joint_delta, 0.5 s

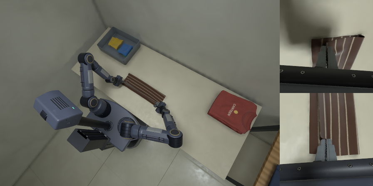R joints 62 57 31 113 5 11 -151, 412 -238 35, 34 58 -74, 91 -1 41, 2. L joints 15 51 -2 126 4 -23 64, 417 212 35, 40 -14 -91, 91 -1 40, 2. Torso joints 590. Base. Camera 151 -401 1341, 19 27 -94, 56 -82 -13

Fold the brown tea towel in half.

R429433486452527608579499 L397428439450575660496498
